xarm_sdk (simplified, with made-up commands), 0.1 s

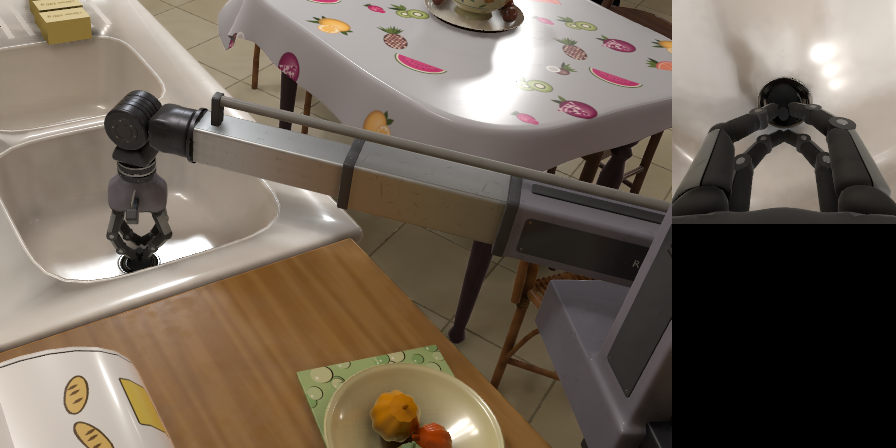R 368 838 745, 0 0 -100, 0 100 0, 7, tips 18 -12 145, 18 11 145, -18 4 146, -18 -5 145. Camera -678 728 1637, 77 -16 -62, -11 -99 12
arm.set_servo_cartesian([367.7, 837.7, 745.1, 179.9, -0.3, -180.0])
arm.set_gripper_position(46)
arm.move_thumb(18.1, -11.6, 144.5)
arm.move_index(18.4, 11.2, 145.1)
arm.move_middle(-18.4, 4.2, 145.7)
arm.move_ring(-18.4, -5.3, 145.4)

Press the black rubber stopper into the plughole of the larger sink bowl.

arm.set_servo_cartesian([368.3, 838.8, 738.1, 180.0, 0.0, -180.0])
arm.set_gripper_position(0)
arm.move_thumb(18.2, 9.4, 133.6)
arm.move_index(18.4, -20.8, 126.7)
arm.move_middle(-18.4, -27.8, 123.7)
arm.move_ring(-18.4, 26.7, 124.4)
